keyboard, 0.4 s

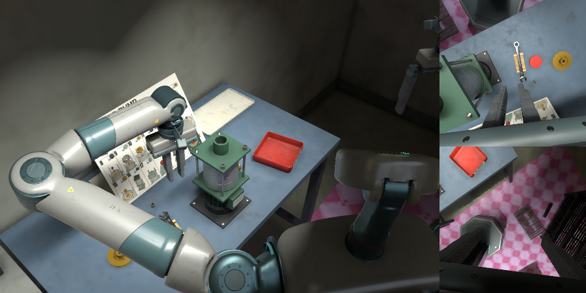R 547 669 854, 0 100 1, 99 0 14, 128. L -127 864 785, 0 100 1, -84 0 -55, 24. Base. Camera 1088, 0 69 72, 100 0 0

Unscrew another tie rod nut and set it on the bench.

L> d69 r66 s1 e20
